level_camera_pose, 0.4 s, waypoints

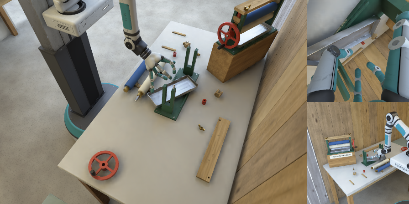R 82 807 767, 72 57 -40, 44 -82 -37, 52, tips 0 -35 147, 113 -37 129, 20 27 146, -20 27 147, -113 -36 129. Base. Camera 928, 0 80 59, 100 0 0
R520702442572557460544418463052t500500500i500500500m500500500r500500500l500500500 B500500500

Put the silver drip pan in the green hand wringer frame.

R524706438544586476558452434087t500481500i501500499m512516500r489516500
